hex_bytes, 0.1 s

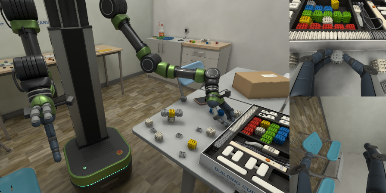R -229 266 304, 51 26 -82, 14 -97 -22, 126, tips 0 -75 146, 12 74 147, -12 74 147. L 372 449 617, 41 68 -60, -82 0 -57, 24, tips 0 20 144, 12 -20 146, -12 -23 147. Base. Camera 1226, -1 45 89, 100 2 0

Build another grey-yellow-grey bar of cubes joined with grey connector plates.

8008008008008008000008008008008008008008008008008127FB7DF800800800EC4800800800800800800800800800800800800
